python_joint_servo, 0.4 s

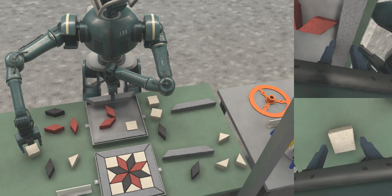R joints 85 53 -110 69 -83 67 -11, 526 -407 55, 0 1 -100, -43 90 1, 77. L joints 65 12 -96 127 -116 97 34, 222 -3 81, 1 1 -100, -99 -16 -1, 38. Torso joints 424. Base. Camera 1531 1 1584, -65 10 -76, 8 100 6
right.servo_j([1.491, 0.917, -1.913, 1.197, -1.456, 1.172, -0.185])
right.gripper.move(0.077)
left.servo_j([1.132, 0.215, -1.669, 2.212, -2.032, 1.685, 0.587])
left.gripper.move(0.038)
torso.move(0.424)
base.move(0.000, 0.000, 0.000)

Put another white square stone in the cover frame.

right.servo_j([1.469, 0.908, -1.912, 1.184, -1.458, 1.149, -0.189])
right.gripper.move(0.046)
left.servo_j([1.092, 0.221, -1.728, 2.179, -2.104, 1.641, 0.573])
left.gripper.move(0.025)
